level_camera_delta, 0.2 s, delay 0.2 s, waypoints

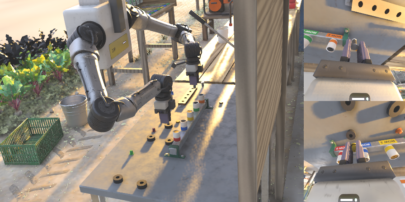R -25 727 1437, 0 100 0, 38 0 92, 12. L 139 703 1788, -1 100 1, 38 0 93, 20. Camera 837, -5 40 91, 99 12 0

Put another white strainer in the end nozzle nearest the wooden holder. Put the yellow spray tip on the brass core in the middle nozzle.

R580485561500500501497 L520489421500501499497
